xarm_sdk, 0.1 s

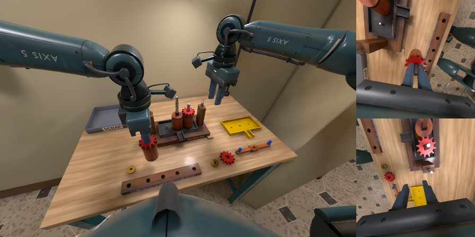R 487 -168 196, -1 1 -100, 97 26 -1, 34. L 350 75 156, 0 0 -100, -98 -18 0, 11. Base. Head -4 42. Camera 113 -5 438, 74 -5 -67, -7 -100 0
right.set_servo_cartesian([487.1, -167.8, 195.8, -179.6, -0.5, 104.9])
right.set_gripper_position(265)
left.set_servo_cartesian([350.0, 75.4, 156.3, -179.7, 0.0, -79.7])
left.set_gripper_position(86)
base.move(0.0, 0.0, 0.0)
head.move(-3.8, 41.8)

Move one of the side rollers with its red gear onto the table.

right.set_servo_cartesian([503.2, -120.6, 199.8, -179.9, 0.1, 102.4])
left.set_servo_cartesian([347.1, 77.5, 134.3, -179.9, 0.1, -79.6])
left.set_gripper_position(51)
base.move(0.0, -0.1, 0.0)
